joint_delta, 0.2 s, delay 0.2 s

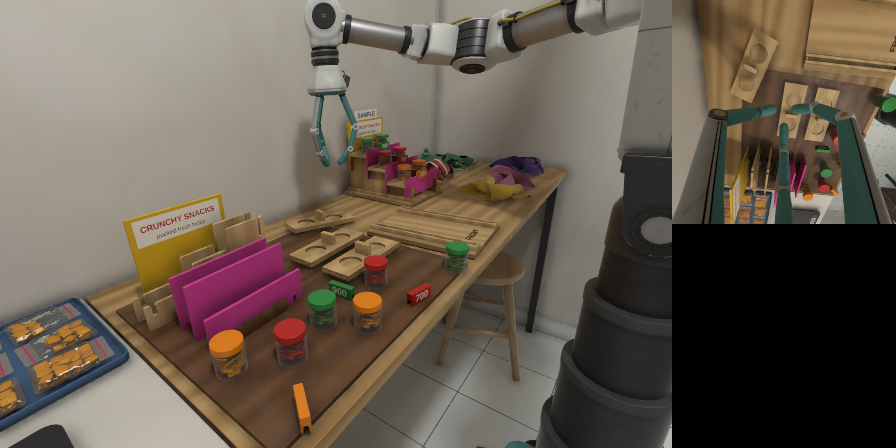R joints 79 21 -70 74 -105 102 67, 593 -28 209, 0 0 -100, -95 31 0, 27, tips 0 -20 199, 17 10 199, -17 10 199. Torso joints 413. Base. Camera 11 567 370, 65 -67 -36, -73 -68 -6

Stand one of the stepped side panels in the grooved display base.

R522398483380486474372501t500500500i500500500m500500500 B500500500
